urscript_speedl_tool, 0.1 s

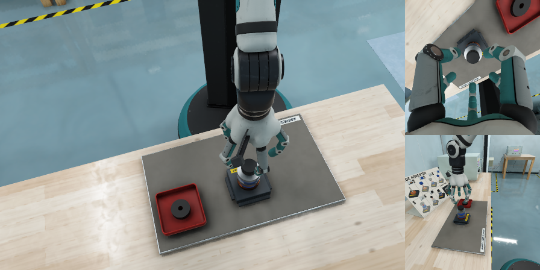R 53 650 363, 0 100 -4, -26 4 96, 77, tips 0 -48 147, 44 -14 147, 27 37 146, -27 37 147, -44 -14 147. Camera 833, -7 84 53, 100 8 0

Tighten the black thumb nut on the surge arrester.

speedl(in_tool([0.006, -0.012, -0.124, 0.48, 0.15, 0.00]), a=5)
rq_move(97)
set_thumb([0.000, -0.037, 0.001])
set_index([0.034, -0.011, 0.001])
set_middle([0.018, 0.028, 0.001])
set_ring([-0.028, 0.025, 0.001])
set_little([-0.032, -0.013, 0.002])
